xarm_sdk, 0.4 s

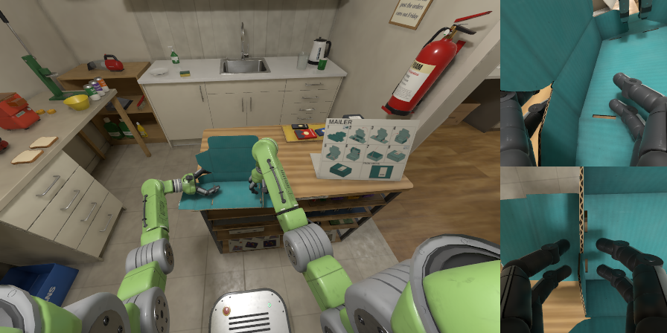R 532 -103 914, 7 -1 -100, 6 100 0, 29, tips 18 -23 147, 18 22 147, -18 24 146, -18 -24 147. L 609 115 904, 30 -91 -28, -91 -19 -38, 68, tips 18 42 147, 18 -42 146, -18 -41 147, -18 42 147. Base. Head -6 48. Camera 105 -9 1547, 67 -7 -74, -10 -99 0
right.set_servo_cartesian([532.0, -102.9, 914.3, -180.0, 4.1, 176.5])
right.set_gripper_position(198)
right.move_thumb(18.4, -22.9, 146.7)
right.move_index(18.4, 22.5, 146.8)
right.move_middle(-18.4, 24.2, 146.4)
right.move_ring(-18.4, -23.8, 146.5)
left.set_servo_cartesian([609.3, 114.6, 904.1, -126.0, -62.1, -128.9])
left.set_gripper_position(455)
left.move_thumb(18.4, 41.7, 146.8)
left.move_index(18.4, -41.8, 146.5)
left.move_middle(-18.4, -41.3, 146.6)
left.move_ring(-18.4, 41.7, 146.7)
base.move(0.0, 0.0, 0.0)
head.move(-5.7, 48.2)

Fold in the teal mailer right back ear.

right.set_servo_cartesian([534.3, -101.3, 911.0, -179.9, 4.0, 176.6])
right.set_gripper_position(110)
right.move_thumb(18.4, -16.0, 145.2)
right.move_index(18.4, 13.7, 144.8)
right.move_middle(-18.4, 16.1, 145.0)
right.move_ring(-18.4, -15.7, 145.0)
left.set_servo_cartesian([607.4, 113.7, 885.9, -124.4, -60.3, -130.3])
left.set_gripper_position(434)
left.move_thumb(18.8, 41.7, 146.8)
left.move_index(18.4, -39.6, 146.6)
left.move_middle(-18.4, -41.2, 146.6)
left.move_ring(-18.4, 59.3, 146.1)
base.move(0.1, 0.0, 0.0)
head.move(-5.8, 48.2)
